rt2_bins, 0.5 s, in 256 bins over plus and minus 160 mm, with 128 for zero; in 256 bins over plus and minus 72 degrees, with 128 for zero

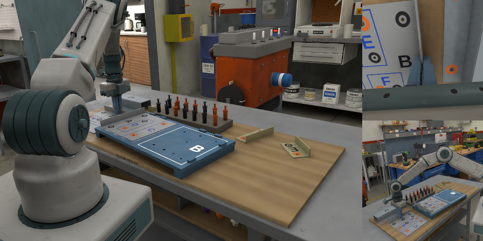R 615 312 888, 0 0 -100, 97 -23 0, 3. Camera -271 -437 1254, 83 44 -35, 45 -89 -5

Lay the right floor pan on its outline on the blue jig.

0 128 128 180 128 128 128 255
